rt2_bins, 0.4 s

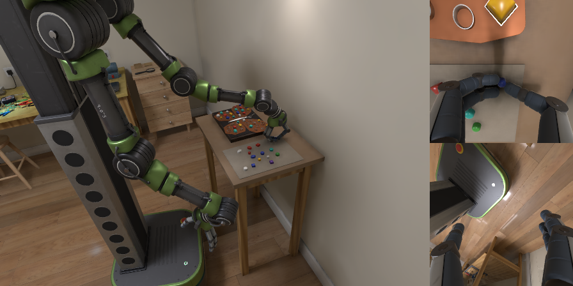R 257 -248 631, -29 8 -95, 73 -63 -28, 126, tips 0 -75 146, 12 74 147, -12 74 147. L 682 98 783, 0 -1 -100, 99 10 0, 6, tips 0 13 129, 12 -11 131, -12 -10 130. Base. Camera 329 -868 1505, 5 81 -58, 99 -12 -9

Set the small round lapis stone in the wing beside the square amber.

0 128 128 128 128 128 128 0 128 128 128 128 128 128 128 128 128 128 128 131 128 128 128 247 128 128 128 128 128 128 128 128 128 128 128 128
